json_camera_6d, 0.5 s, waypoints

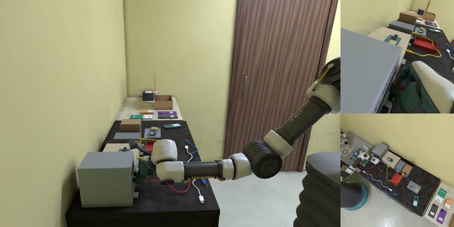R -125 255 872, -45 86 23, -7 -29 95, 0, tips 16 36 106, 19 55 108, 7 45 63, -10 43 56, -22 42 51. Base. Camera 538, 1 -96 -30
{"arm": {"position": [-0.125, 0.255, 0.872], "rotation": [-0.890, -0.415, -0.189, -0.067, -0.291, 0.954], "gripper": 0.000, "thumb": [0.016, 0.036, 0.106], "index": [0.019, 0.055, 0.108], "middle": [0.007, 0.045, 0.063], "ring": [-0.010, 0.043, 0.056], "little": [-0.022, 0.042, 0.051]}, "base": [0.000, 0.000, 0.000]}

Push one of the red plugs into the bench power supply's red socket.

{"arm": {"position": [-0.125, 0.253, 0.871], "rotation": [-0.882, -0.433, -0.186, -0.057, -0.293, 0.954], "gripper": 0.000, "thumb": [0.016, 0.034, 0.106], "index": [0.019, 0.057, 0.108], "middle": [0.007, 0.045, 0.063], "ring": [-0.010, 0.043, 0.056], "little": [-0.022, 0.042, 0.051]}, "base": [0.000, 0.000, 0.000]}
